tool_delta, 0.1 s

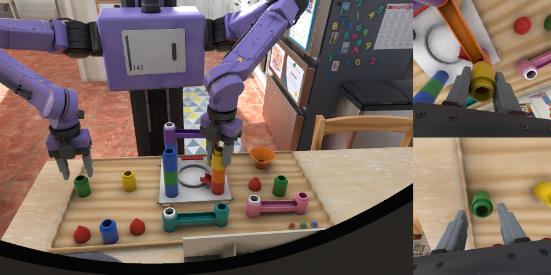R -338 525 610, 0 100 0, 98 0 21, 50. L 42 472 614, 0 100 1, 84 1 -55, 37. Base. Camera 1349, 1 55 83, 100 -2 0

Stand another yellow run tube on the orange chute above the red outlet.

R500500500 L500499503500500500513 B500500500
